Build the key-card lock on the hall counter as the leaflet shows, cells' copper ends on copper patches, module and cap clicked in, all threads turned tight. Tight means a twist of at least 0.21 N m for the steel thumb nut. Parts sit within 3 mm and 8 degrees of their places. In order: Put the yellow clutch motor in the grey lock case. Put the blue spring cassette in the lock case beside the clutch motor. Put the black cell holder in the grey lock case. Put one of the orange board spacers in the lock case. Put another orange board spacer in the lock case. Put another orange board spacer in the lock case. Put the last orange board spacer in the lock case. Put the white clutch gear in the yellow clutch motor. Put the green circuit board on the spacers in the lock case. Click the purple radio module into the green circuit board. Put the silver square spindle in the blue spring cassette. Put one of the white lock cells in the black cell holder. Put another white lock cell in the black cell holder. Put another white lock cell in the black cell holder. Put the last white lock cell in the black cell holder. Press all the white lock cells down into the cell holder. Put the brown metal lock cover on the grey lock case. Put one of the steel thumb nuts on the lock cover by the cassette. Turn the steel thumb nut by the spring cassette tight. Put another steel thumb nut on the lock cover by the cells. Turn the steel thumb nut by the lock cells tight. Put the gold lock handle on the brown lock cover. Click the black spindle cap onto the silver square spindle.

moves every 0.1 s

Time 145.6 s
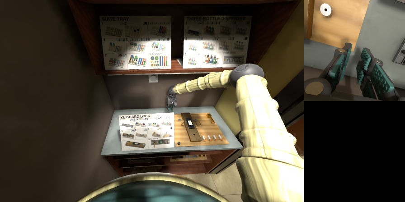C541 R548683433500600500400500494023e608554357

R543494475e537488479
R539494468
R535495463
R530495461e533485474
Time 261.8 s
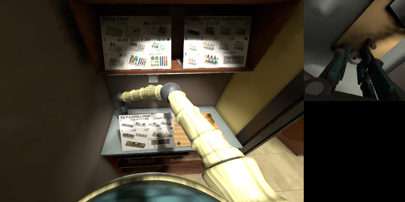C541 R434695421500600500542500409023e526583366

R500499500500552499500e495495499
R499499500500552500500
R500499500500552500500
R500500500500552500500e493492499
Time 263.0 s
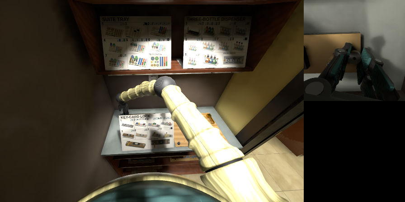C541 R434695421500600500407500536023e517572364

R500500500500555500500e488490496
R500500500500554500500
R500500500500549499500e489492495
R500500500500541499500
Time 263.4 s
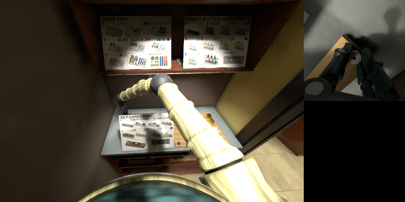C541 R434695421500600500458500591023e512568362

R500500500500528500500
R500500500500513500500
hold
hold
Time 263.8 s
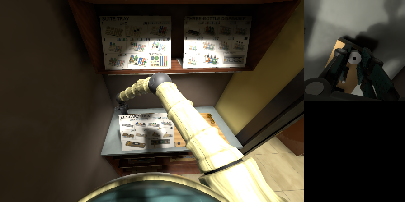C541 R434695421500600500475500597023e510566361

R500500500500500500510
R500500500500500500509
hold
hold
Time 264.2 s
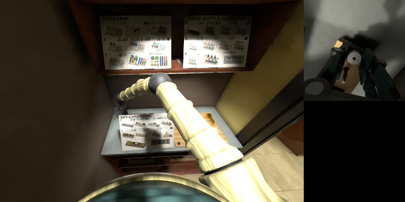C541 R434695421500600500475500597032e510566361

R500499500500498500500
R497499498500486500500
R494500497500472500500e505507502
R497500497500458500500e511508504
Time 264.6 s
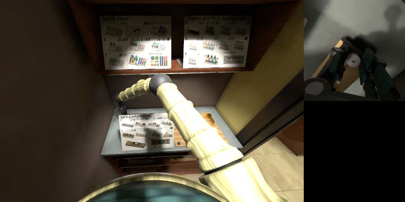C541 R432695420500600500448500585032e511568362

R502499498500449500500
R503500500500447500500e514509505
R503500501500447500500e515513506
R502500502500448500500e516516506
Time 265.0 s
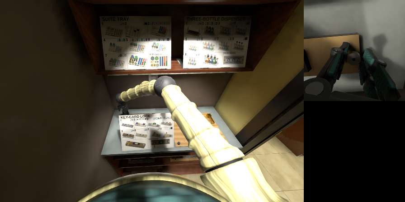C541 R433695421500600500402500522032e517572364

R501500503500450500500
R499500503500450500500e507514503
R498499503500449500500
R497500502500449500500
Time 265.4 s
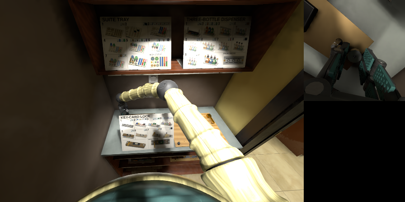C541 R433695422500600500414500448032e521578365

R496500501500448500500
R496500499500447500500e503511501
R497500498500448500500e507511501
R498500497500447500500
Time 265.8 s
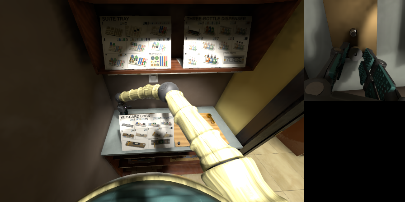C541 R432694422500600499477500403032e523582366

R499499496500447500500e505505501
R500500496500448500500e508506501
R502501497500448500500e509506501
R503500498500448500500
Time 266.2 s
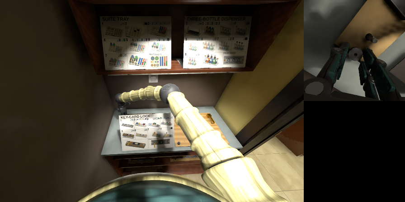C541 R432695420501600500554499416032e525585366

R503499499500448500500e508503501
R503499500500449500500
R503500501500450500500e507507501
R503500503500450500500
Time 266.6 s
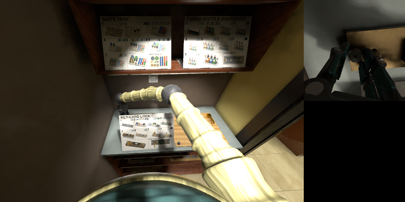C541 R433694421501600500597499477032e528586367

R501501503499449500500e504508499
R500500503500449500500
R499500501500454500500e501506500
R499499499500460500500
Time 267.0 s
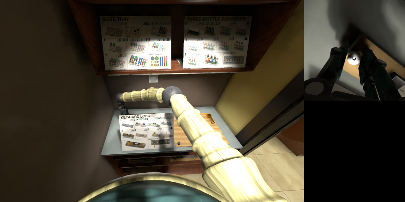C541 R433694422501600500588500547032e529589367

R500500498500472500468
R501500499500488500500
hold
hold
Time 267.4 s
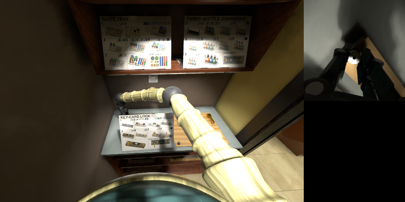C541 R434694421501600500578500562024e529589367

R500500500500508500500
R500500500500521500500e500501500
R499500500500534500500e498495499
R499500500500545500500
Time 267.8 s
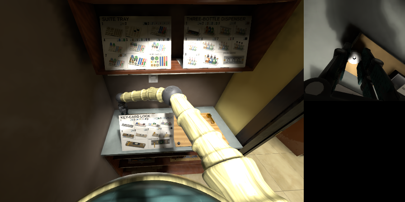C541 R433695421500600500596500528024e529588367

R499500500500550500500
R499500500500552500500e497491499
R500500500500553500500
R500500500500553500500e497495500
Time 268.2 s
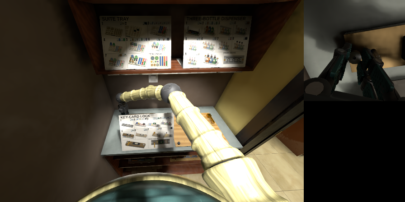C541 R433694421500600499588500452024e527584367

R500500500500553500500
R499500500500552500500e495493499
R499500500500551499500e495494498
R499500500500552499500
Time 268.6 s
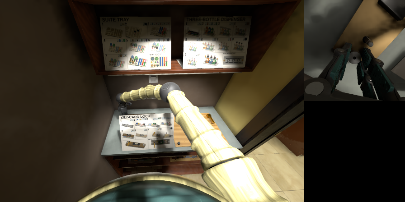C541 R433695421500600499528499404024e525582366

R499500500500553500500e493492499
R500500500500552500500
R500500500500552500500e495492499
R500500500500553499500
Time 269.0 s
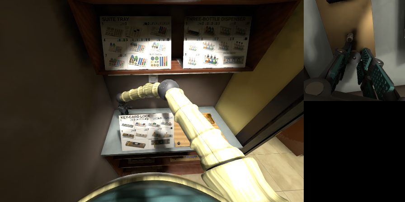C541 R434694421500600499451499413024e522578366

R500500500500552499500e493494498
R499500500500552500500
R500500500501552500500
R500500500501547500500e492491498
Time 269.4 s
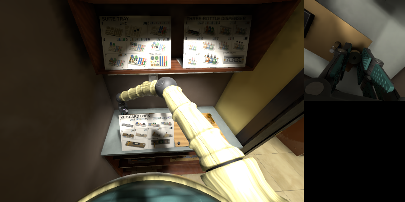C541 R433694421500600500404500473023e519574365

R500500500500538500500
R500500500500530500500
R500500500500523500500
R500500500500520500500
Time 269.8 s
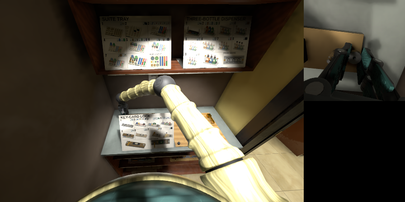C541 R434695421500600500401500515023e516571364

R500500500500519500500
R500500500500519500500e498498499
R500500500500518500500
R500500500500518500500
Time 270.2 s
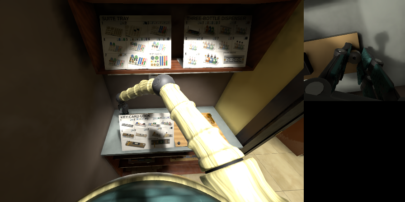C541 R434694421500600500410500543023e515569363

R500500500500519500500
R499500500500519499500
R499500500500519499500e497499498
R500500500500516500500
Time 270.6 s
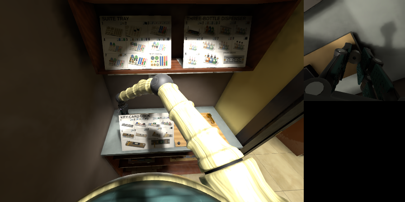C541 R434694421501600500425501566023e513568362

R500500500500510501500
R500500500500507500500
R500500500500500500500
hold
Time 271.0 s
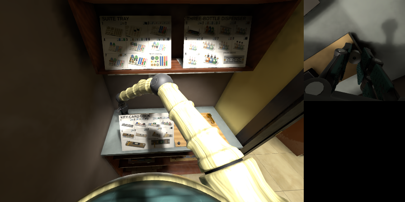C541 R434694421500600499429501570023e513568362

hold
hold
hold
R500500500500503500500
R500500500500507500500
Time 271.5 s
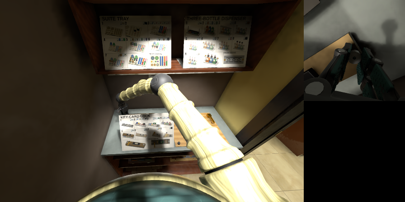C541 R434694421500600499430501571023e513568362

R500500500500508500500
R500500500500507500500
hold
hold
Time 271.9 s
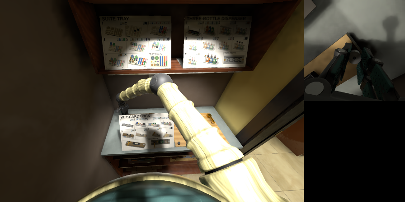C541 R434694421500600499436501577023e512567362

R500500500500501500510
R500500500500501500509
hold
hold
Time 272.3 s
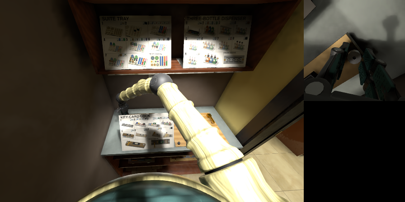C541 R434694421500600499436501577032e512567362

hold
hold
R500486500
R502473500500499500507
R516467503500493500500e520473503
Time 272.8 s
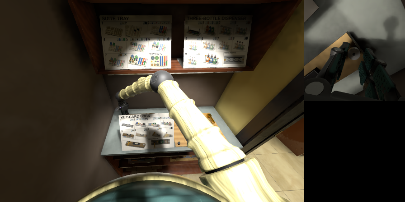C541 R434689421500600500436500577037e513562362

R532472505500485500500e534475507
R547484510500479500500e544483510
R556498512500475500500e550492510
R559506512499472500500e551501510
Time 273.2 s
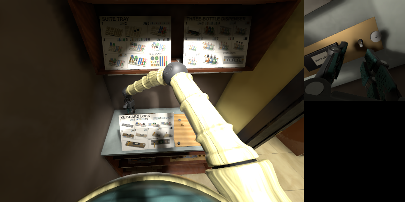C541 R452682425500600500416500555039e530555365

R559505512499472500500e550502508
R559504512500473500500e549502506
R559505512500472499500e548505504
R559505512500472499500e548506502
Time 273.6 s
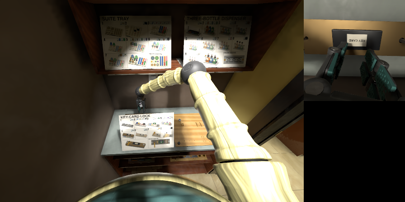C541 R478684431500600500401500515039e553555368

R559505512500472500500e549506500
R558505511500473500500e547507498
R559505509500473499500e547508496
R559504505500472500500
